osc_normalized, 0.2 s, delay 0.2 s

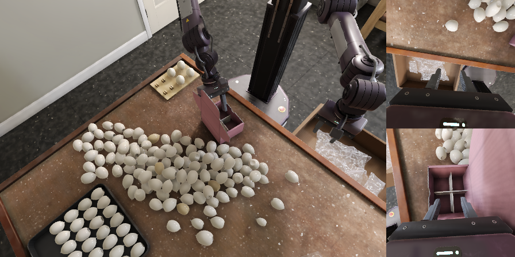R 494 87 828, 22 45 -86, 96 -28 10, 50. L 388 436 915, 0 0 -100, 0 -100 0, 46. Base. Camera 879 381 1590, -31 -37 -88, -67 74 -7

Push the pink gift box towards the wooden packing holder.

[-0.006, -0.003, 0.014, 0.000, 0.000, 0.000, 0.08, 0.000, 0.000, 0.000, 0.000, 0.000, 0.000, 0.39, 0.000, 0.000, 0.000]
